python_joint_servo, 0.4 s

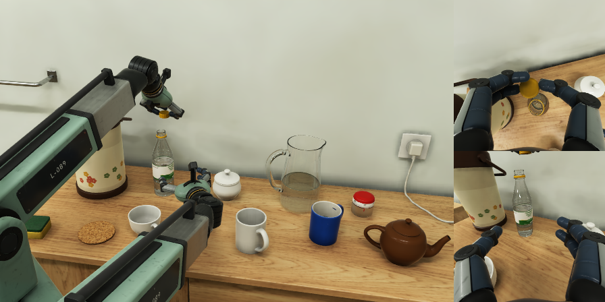R joints -31 76 124 92 -37 -10, 590 326 135, 36 92 -18, 93 -36 0, 89, tips 0 -54 146, 12 52 147, -12 52 147. L joints 25 103 130 -10 -62 88, 663 501 252, 53 41 -74, 43 -88 -19, 19, tips 0 22 129, 12 -8 131, -12 -21 130. Torso joints 583. Camera -32 -554 779, 59 66 -46, 75 -66 2
right.servo_j([-0.541, 1.323, 0.124, 1.599, -0.643, -0.175])
right.gripper.move(0.089)
right.move_thumb(0.000, -0.054, 0.146)
right.move_index(0.012, 0.052, 0.147)
right.move_middle(-0.012, 0.052, 0.147)
left.servo_j([0.443, 1.793, 0.130, -0.169, -1.078, 1.529])
left.gripper.move(0.019)
left.move_thumb(0.000, 0.022, 0.129)
left.move_index(0.012, -0.008, 0.131)
left.move_middle(-0.012, -0.021, 0.130)
torso.move(0.583)

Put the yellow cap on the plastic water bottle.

right.servo_j([-0.664, 1.298, 0.172, 1.648, -0.488, -0.200])
right.gripper.move(0.090)
right.move_index(0.012, 0.053, 0.147)
right.move_middle(-0.012, 0.053, 0.147)
left.servo_j([0.448, 1.793, 0.129, -0.168, -1.077, 1.526])
left.gripper.move(0.004)
left.move_thumb(0.000, 0.019, 0.128)
left.move_index(0.012, -0.006, 0.130)
left.move_middle(-0.012, -0.017, 0.129)
